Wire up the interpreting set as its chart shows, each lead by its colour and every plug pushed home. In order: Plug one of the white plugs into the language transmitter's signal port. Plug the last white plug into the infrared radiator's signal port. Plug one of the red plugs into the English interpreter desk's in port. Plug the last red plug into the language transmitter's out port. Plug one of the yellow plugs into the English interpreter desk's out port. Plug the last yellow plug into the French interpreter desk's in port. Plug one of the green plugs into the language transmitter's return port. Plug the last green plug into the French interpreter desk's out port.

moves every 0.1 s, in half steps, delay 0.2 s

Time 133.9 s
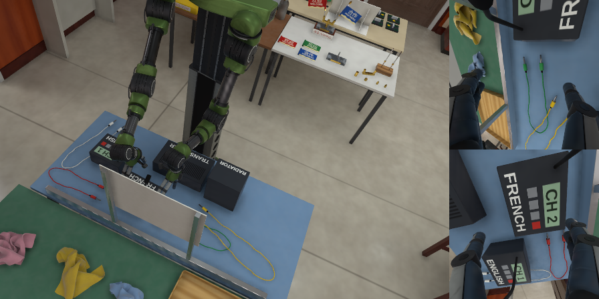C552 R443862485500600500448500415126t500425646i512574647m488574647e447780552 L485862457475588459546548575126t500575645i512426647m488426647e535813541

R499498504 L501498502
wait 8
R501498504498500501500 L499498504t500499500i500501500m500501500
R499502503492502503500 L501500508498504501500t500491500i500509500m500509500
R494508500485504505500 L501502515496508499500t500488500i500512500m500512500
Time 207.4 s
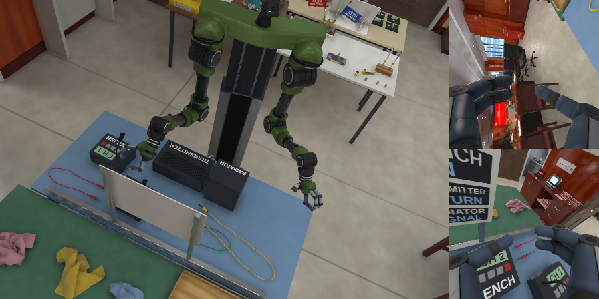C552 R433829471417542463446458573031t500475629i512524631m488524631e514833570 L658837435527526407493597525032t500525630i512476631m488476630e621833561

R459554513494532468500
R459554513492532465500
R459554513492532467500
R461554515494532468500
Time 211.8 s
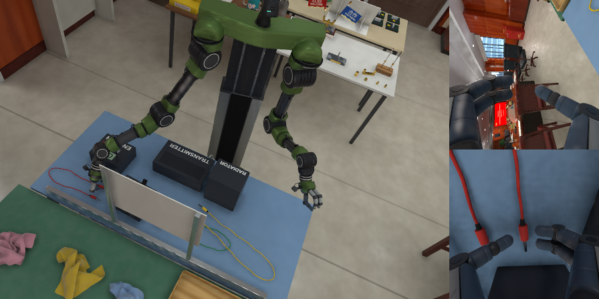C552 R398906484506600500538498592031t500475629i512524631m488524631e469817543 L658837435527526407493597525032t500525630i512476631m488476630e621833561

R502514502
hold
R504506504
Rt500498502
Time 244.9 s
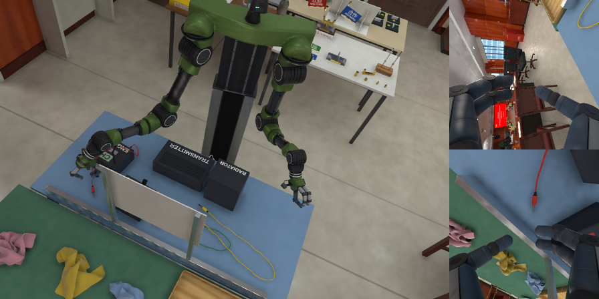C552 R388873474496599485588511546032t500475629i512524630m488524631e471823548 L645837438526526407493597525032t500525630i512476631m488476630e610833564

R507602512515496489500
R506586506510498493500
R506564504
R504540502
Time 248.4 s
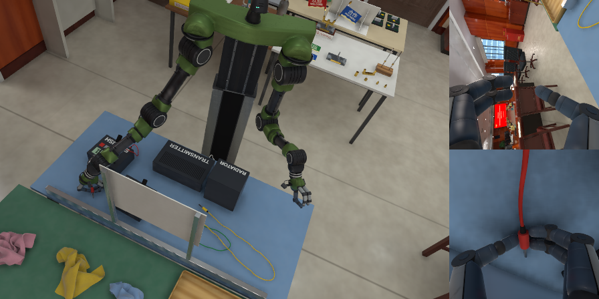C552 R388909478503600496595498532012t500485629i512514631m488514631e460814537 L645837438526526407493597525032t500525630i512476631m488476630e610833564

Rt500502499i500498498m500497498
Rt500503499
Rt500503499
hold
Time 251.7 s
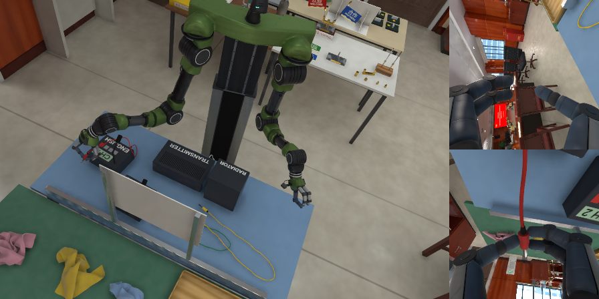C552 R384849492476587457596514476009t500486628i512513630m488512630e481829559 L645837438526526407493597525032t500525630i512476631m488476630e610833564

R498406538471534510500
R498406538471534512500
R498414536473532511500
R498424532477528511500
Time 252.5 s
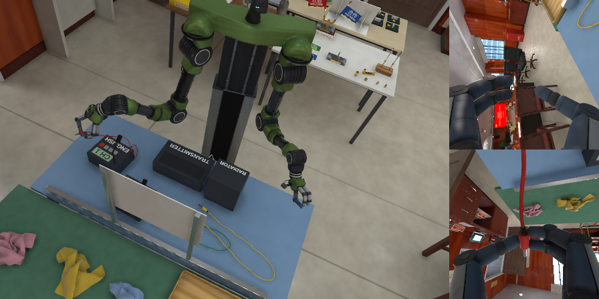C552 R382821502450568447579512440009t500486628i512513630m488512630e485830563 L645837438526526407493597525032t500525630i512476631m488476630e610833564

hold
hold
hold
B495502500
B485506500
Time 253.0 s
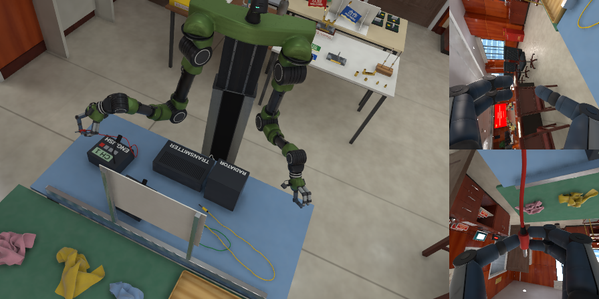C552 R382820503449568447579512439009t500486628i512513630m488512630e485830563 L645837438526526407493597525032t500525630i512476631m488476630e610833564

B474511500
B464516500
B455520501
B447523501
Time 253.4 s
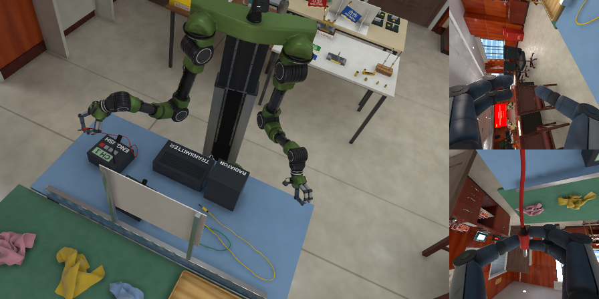C552 R387820511449568447579512439009t500486628i512513630m488512630e490831572 L650837446526526407493597525032t500525630i512476631m488476630e615833573

R504496502 B442526501
B438527500
B437528500
B438527500
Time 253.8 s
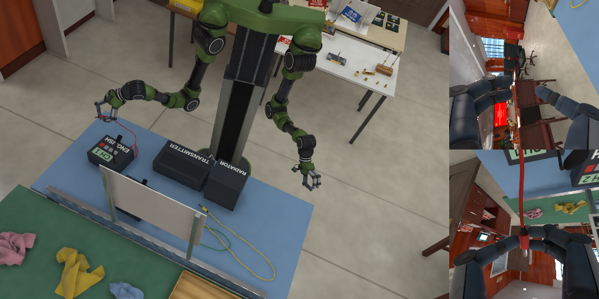C552 R402819533449568447579512439009t500486628i512513630m488512630e504830593 L665837468526526407493597525032t500525630i512476631m488476630e630833595

B441526501
B445524501
B451522501
B459518500
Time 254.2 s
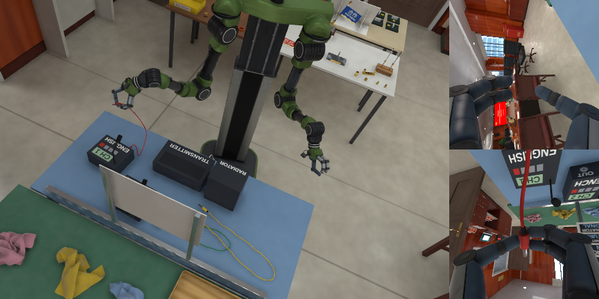C552 R417819555449567447579512440009t500486628i512513630m488512630e519830615 L681837491526526407493597525032t500525630i512476631m488476630e645833617

B469514500
B479509500
B490504500
hold
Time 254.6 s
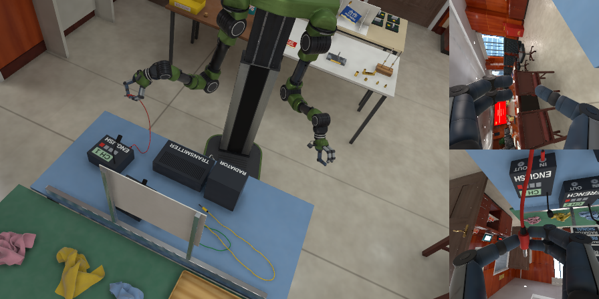C552 R426819569449567446579512440009t500486628i512513630m488512630e527830628 L690837505526526407493597525032t500525630i512476631m488476630e653833630

hold
hold
hold
hold
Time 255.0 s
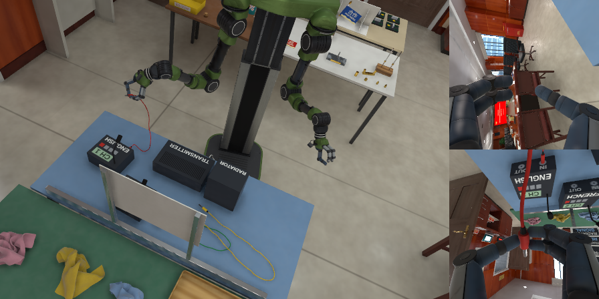C552 R425820568449568447579512440009t500486628i512513630m488512630e528830629 L689837504526526407493597525032t500525630i512476631m488476630e653833630

R516500501500500498500t500508496m500491495
R529510492502498496500
R549526481504498494500
R570538476508498492500
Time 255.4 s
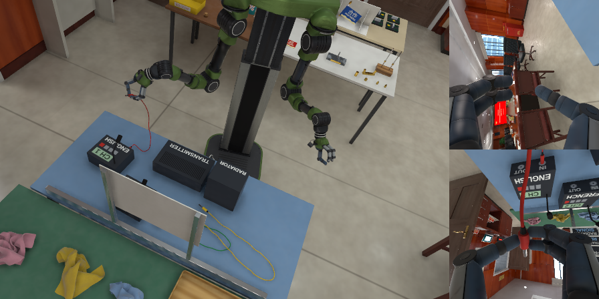C552 R427820568450568447579511440009t500486628i512513630m488512630e528831629 L689837505526526407493597525032t500525630i512476631m488476630e653833631

R591550477511496491500
R605556482513496489500
R611564488515496487500
R613570493515496485500
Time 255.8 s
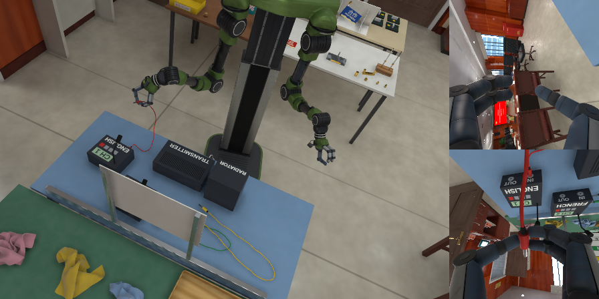C552 R441828564454574450581511442009t500486628i512513630m488512630e536832632 L689837504526526407493597525032t500525630i512476631m488476630e653833631

R610574496515494485500
R610576500515494485500
R608576504515494487500
R608578506515494487500
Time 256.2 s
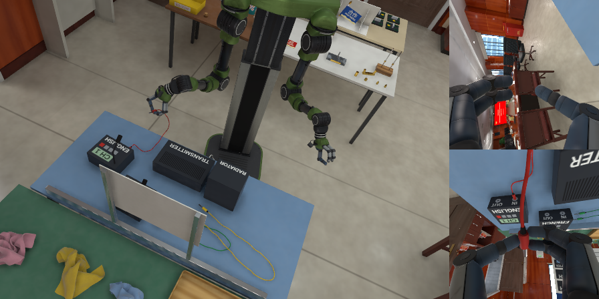C552 R461841562462581456583509445009t500486628i512513630m488512630e545833640 L689837504526526407493597525032t500525630i512476631m488476630e653833631

R606578506515494487500
R604580506515494485500
R604582506515494485500
R602584506515492485500
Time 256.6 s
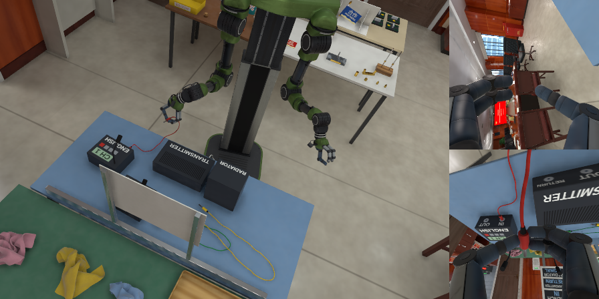C552 R480855563470588463585508448009t500486628i512513630m488512630e550833648 L689837504526526407493597525032t500525630i512476631m488476630e653833630

R602584506515492485500
R600586506515492485500
R598588506515492485500
R594590501515492487500
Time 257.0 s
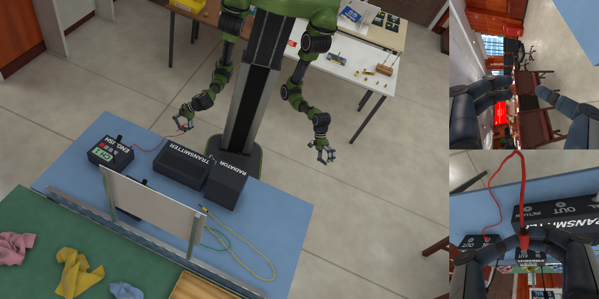C552 R498871564479593470588505453009t500486628i512513630m488512630e550832654 L689837504526526407493597525032t500525630i512476631m488476630e653833630

R588594497517492487500
R583596491517492487500
R565594482515492487500
R547584477511492489500
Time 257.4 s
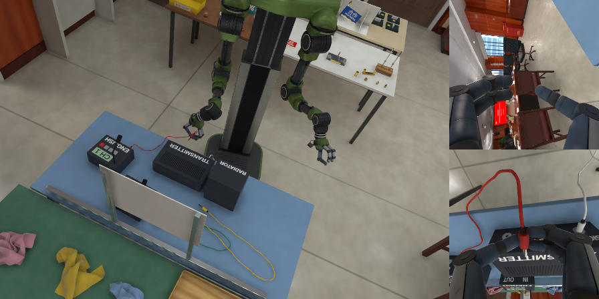C552 R515887564487597479590503457009t500486628i512513630m488512630e547832654 L689837504526526407493597525032t500525630i512476631m488476630e653833630

R525566477
R509544482
R500522492
R498508498500500498500
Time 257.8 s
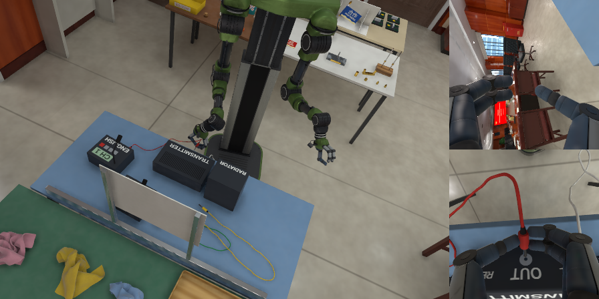C552 R521900560492598484592501460009t500486628i512513630m488512630e546833647 L689837504526526407493597525032t500525630i512476631m488476630e653833630

R500502502
hold
hold
hold
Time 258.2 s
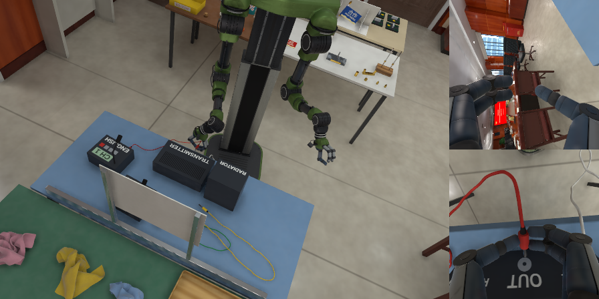C552 R521902559493598484592500460009t500486628i512513630m488512630e546833646 L689837504526526407493597525032t500525630i512476631m488476630e653833631

hold
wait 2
R498498500
R492498494500498500500
R487498487
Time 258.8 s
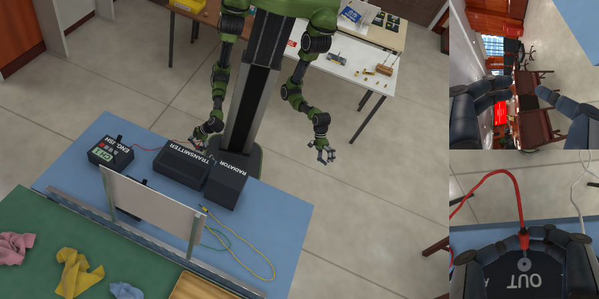C552 R521902559493598484592500460009t500486628i512513630m488512630e546833646 L689837504526526407493597525032t500525630i512476631m488476630e653833630

R483500481498496500500
R483500479
R487500479
R489498481
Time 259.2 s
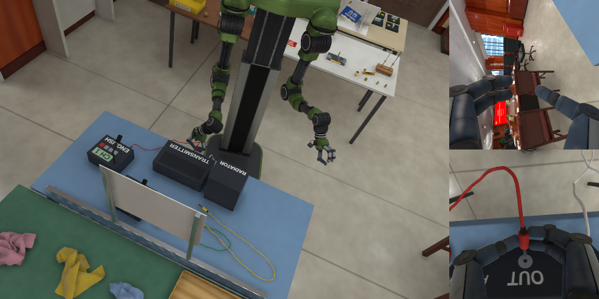C552 R518902556493598483593500462009t500486628i512513630m488512630e546833644 L689837504526526407493597525032t500525630i512476631m488476630e653833630

R491498479
R489498479
R489500477
R489498477
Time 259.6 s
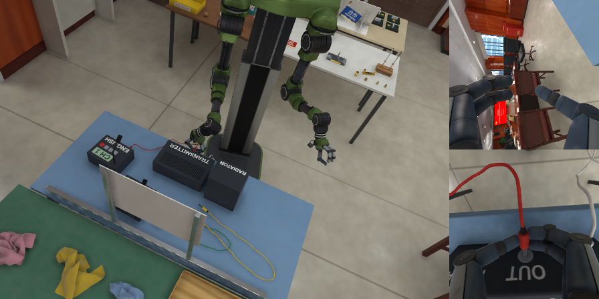C552 R516902552493598483593500462009t500486628i512513630m488512630e546833640 L689837504526526407493597525032t500525630i512476631m488476630e653833630

hold
R495496490
hold
hold
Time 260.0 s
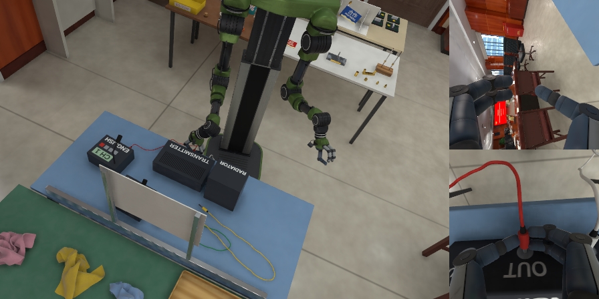C552 R515902550493598483593500462009t500486628i512513630m488512630e546833637 L689837504526526407493597525032t500525630i512476631m488476630e653833630

hold
Rt500506497i500494497m500493496
Rt500502499i500498499m500497499
Rt500499500i500501500m500501500
Rt500498500i500502500m500502500
Rt500497500i500503500m500503500
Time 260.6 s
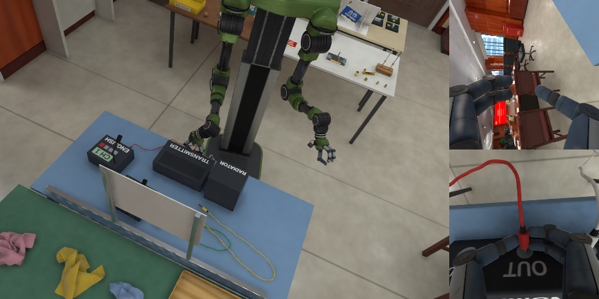C552 R515902549493598483593500462011t500485628i512514630m488513630e546833637 L689837504526526407493597525032t500525630i512476631m488476630e653833630

Ri500503500m500503500
Rt500498500i500503500m500503500
Rm500503500
R502500504t500499501
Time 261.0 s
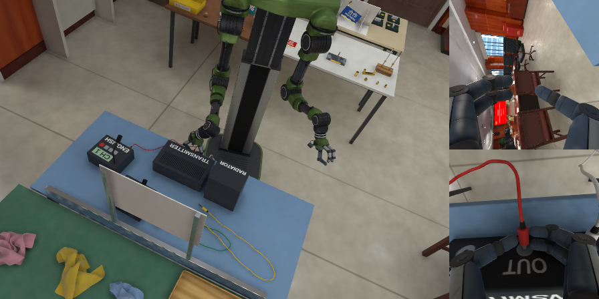C552 R515902549493598483593500462017t500482628i512517631m488516630e545833637 L689837504526526407493597525032t500525630i512476631m488476630e653833630

R507500514500504500500t500499501i500501500
R513498525500506500500t500499501
R513498523500506500500
R507498514
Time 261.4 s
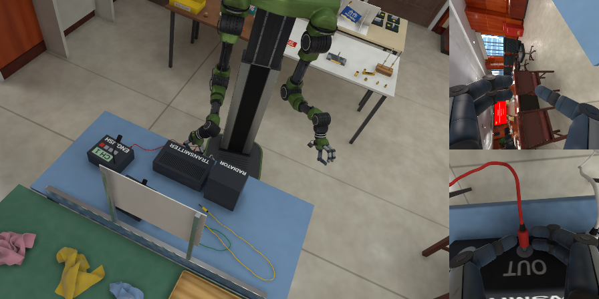C552 R516902551493598483592500461020t500481629i512518631m488518631e546833638 L689837504526526407493597525032t500525630i512476631m488476630e653833631

hold
hold
hold
hold
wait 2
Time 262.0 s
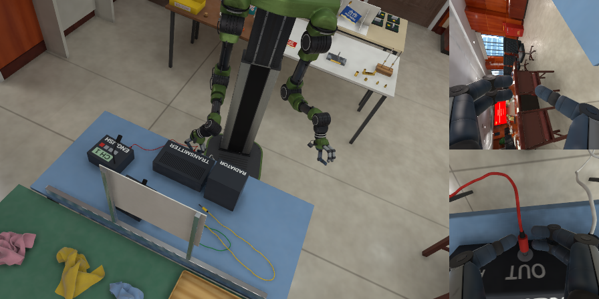C552 R517901552492598483591500459020t500481629i512518631m488518631e546833639 L689837504526526407493597525032t500525630i512476631m488476630e653833630

hold
R498504502
R498508502
hold
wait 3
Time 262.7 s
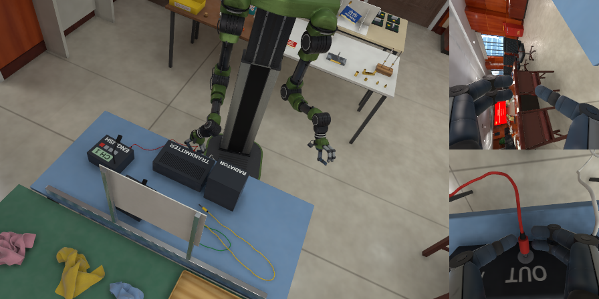C552 R517903552492598483591500459020t500481629i512518631m488518631e546833639 L689837504526526407493597525032t500525630i512476631m488476630e653833631

Rt500505500i500495500m500495500
hold
Rt500505500i500495500m500495500
Rt500501500i500495500m500495500
Rt500499500i500495500m500500499
Ri500495500
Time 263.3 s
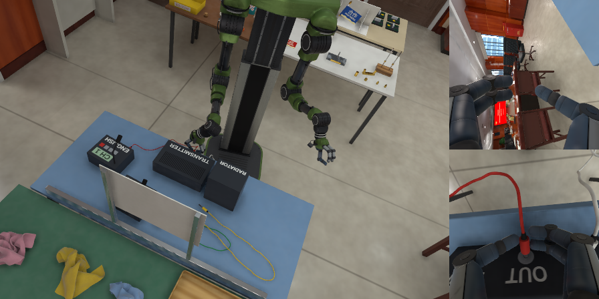C552 R517903552492598483591500459012t500485630i512513631m488514631e546833639 L689837504526526407493597525032t500525630i512476631m488476630e653833631

Ri500495500m500501500
Ri500495500
R498500498t500504498i500499499m500498499
R495498490t500507496i500497497m500495498
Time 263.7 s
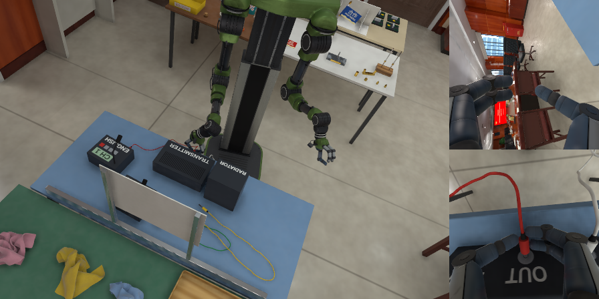C552 R517903552492598483591500459011t500483630i512508631m488515631e546833639 L689837504526526407493597525032t500525630i512476631m488476630e653833631

R489498479t500510495i500495496m500493497
R488498471
R486498467
R484496465
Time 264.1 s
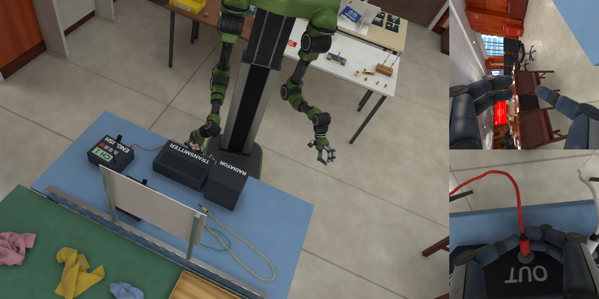C552 R516903551492598484591500459007t500486628i512508630m488513630e546833637 L689837505526526407493597525032t500525630i512476631m488476630e653833630

R486496471
hold
R493496482
hold
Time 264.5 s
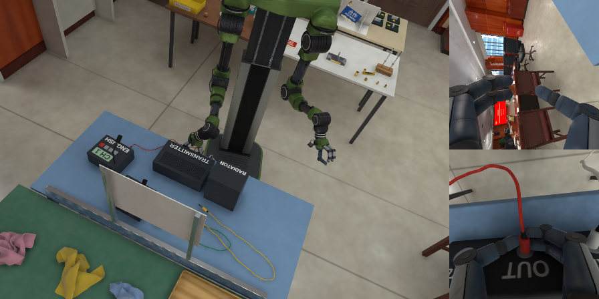C552 R514903548493598484591500459007t500487628i512508630m488513630e545833634 L689837505526526407493597525032t500525630i512476631m488476630e653833630

R493496484
R495496488
R498496492
R500496496
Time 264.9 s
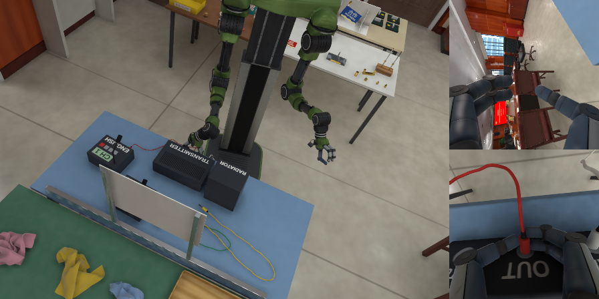C552 R514903548492598484591500459007t500487628i512508630m488513630e545833634 L689837505526526407493597525032t500525630i512476631m488476630e653833630

R500496498
hold
hold
hold
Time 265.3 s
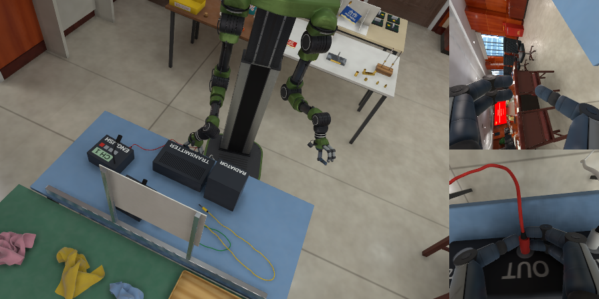C552 R515903548492598483591500459007t500487628i512508630m488513630e545833635 L689837504526526407493597525032t500525630i512476631m488476630e653833630

Rt500504498i500497499m500497499
Rt500500499i500499500m500499500
Rt500499500i500501500m500501500
Rt500498500i500503500m500503500
Rt500497500i500504500m500504500
Rt500492500i500513500m500508500
Rt500489500i500516499m500508500
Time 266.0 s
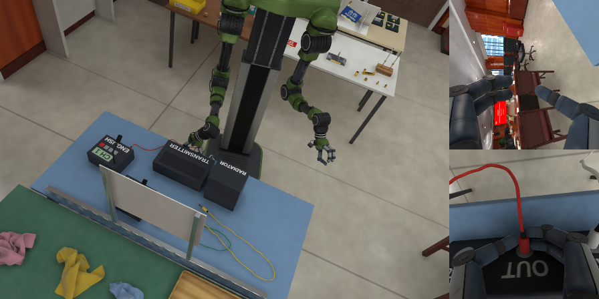C552 R515903548492598483591500459013t500483629i512511631m488516631e545833634 L689837504526526407493597525032t500525630i512476631m488476630e653833630

Rt500493500i500512499m500507500
Rt500498500i500505500m500506500
Ri500500501
hold
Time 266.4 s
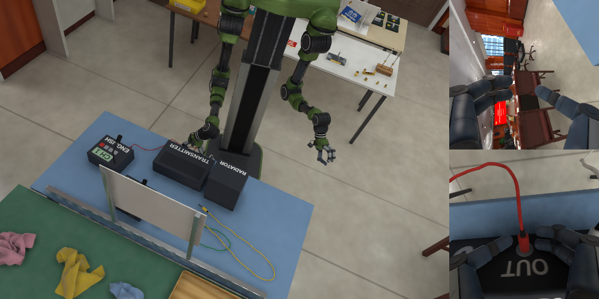C552 R514903548492598483591500459033t500474629i512525630m488524630e545833634 L689837504526526407493597525032t500525630i512476631m488476630e653833631

Ri500499500m500499500
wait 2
R502486506t500491502i500509502m500509502
R503470510t500482513i500517513m500521514
R507450518498504500500t500479516i500523516m500526516
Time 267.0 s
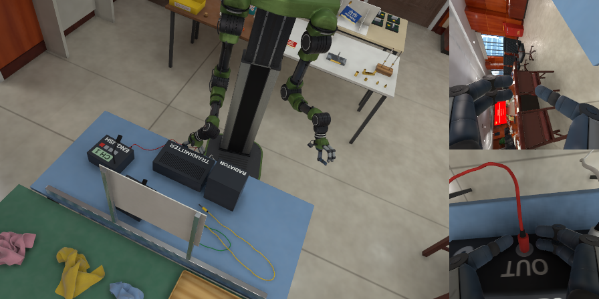C552 R515902548492598483591500459035t500473629i512526631m488526631e545833634 L689837504526526407493597525032t500525630i512476631m488476630e653833631

R509438525496508498500t500474512i500525511m500524511
R512432529488520493500m500514504
R514436529483532487500i500509501
R514444529477542483500
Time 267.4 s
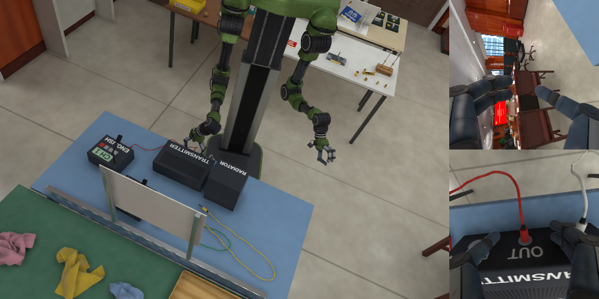C552 R516893551493598481589498455093t500444646i512554646m488556647e546833640 L689837504526526407493597525032t500525630i512476631m488476630e653833631

R512452527475544481500
R511458523475546481500
R511464519475548481500
R509468513475548481500
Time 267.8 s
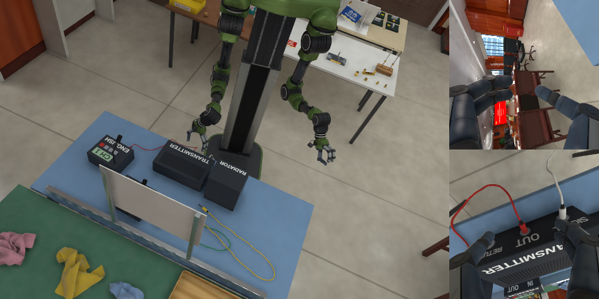C552 R519883555497595468574481435100t500441646i512558647m488558647e547833647 L689837504526526407493597525032t500525630i512476631m488476630e653833631

R510470509475548483500
R508472506477548483500
R508474502477550483500
R508476498479550483500
